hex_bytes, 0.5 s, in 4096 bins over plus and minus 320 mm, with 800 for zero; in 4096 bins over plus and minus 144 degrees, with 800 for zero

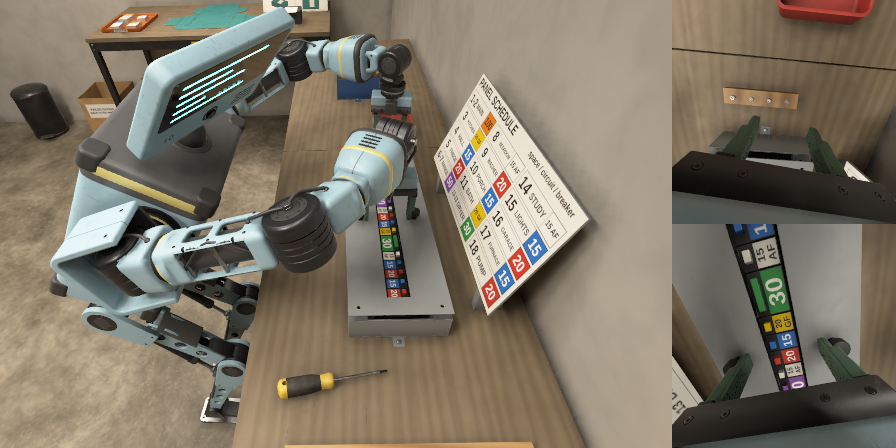R 107 611 689, 0 100 1, -100 0 -1, 90. L 143 590 1034, 0 100 1, 99 1 -14, 65. Base. Camera 1565, -2 68 73, 100 2 0

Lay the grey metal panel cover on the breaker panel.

803802877800800800207800800800800800800685800800800
